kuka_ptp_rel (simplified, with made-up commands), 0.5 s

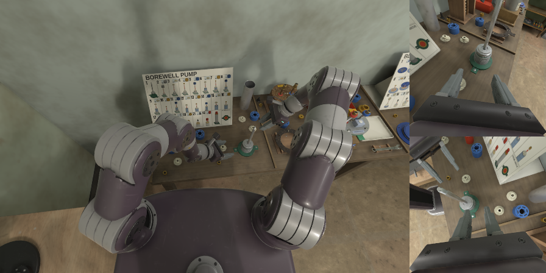R joints 25 61 10 76 35 51 40, 497 -282 171, 1 49 -87, 100 -3 0, 31. L joints -27 45 74 54 140 49 6, 411 -115 89, 36 -73 -58, -90 -44 0, 65. Torso joints 817. Base. Head -1 60. Camera 10 -3 916, 50 -1 -87, -2 -100 0

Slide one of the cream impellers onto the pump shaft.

R: PTP_REL {A1 1.62, A2 10.75, A3 1.11, A4 -8.51, A5 17.78, A6 -3.96, A7 1.57}
L: PTP_REL {A1 18.78, A2 -5.51, A3 6.15, A4 7.71, A5 -15.77, A6 1.66, A7 -7.19}
L: GRIP(25.8)
SET_torso({t1 3.3})
